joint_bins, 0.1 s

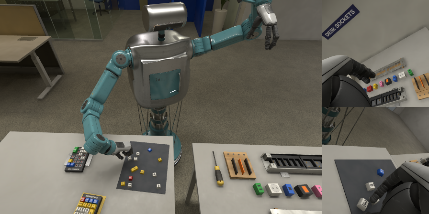R joints 37 44 -17 81 85 -102 -83, 441 -337 48, -1 -1 -100, -12 99 0, 10, tips 15 29 124, 15 65 125, 6 43 74. L joints 134 55 -66 94 93 -115 40, 397 320 530, 0 0 -100, -100 0 0, 96, tips 15 12 123, 21 -106 124, 4 -106 125. Torso joints 353. Base. Camera 939 -332 819, -69 26 -68, 35 94 0

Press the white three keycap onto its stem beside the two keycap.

128 127 127 128 127 129 128 26 128 128 128 128 128 128 128 128 128 128 128 128 128 128 128 128 255 128 128 128 128 128 128 128 128 128 128 128 128 128
